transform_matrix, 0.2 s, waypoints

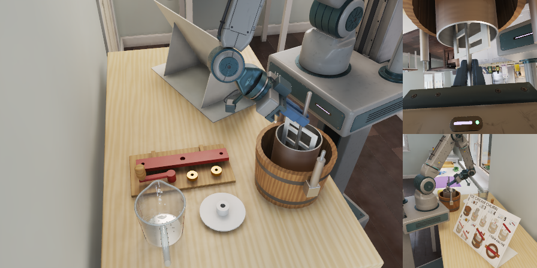R 333 208 223, -65 49 -57, -60 -80 0, 9. Base. Camera 839 640 724, -36 -66 -66, -87 49 0
matrix: 0.456 -0.603 -0.655 0.333 -0.348 -0.798 0.493 0.208 -0.819 0.003 -0.573 0.223; gripper: 0.009
base: 0.000 0.000 0.000

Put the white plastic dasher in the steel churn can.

matrix: 0.455 -0.603 -0.656 0.333 -0.347 -0.798 0.493 0.208 -0.820 0.004 -0.572 0.192; gripper: 0.000
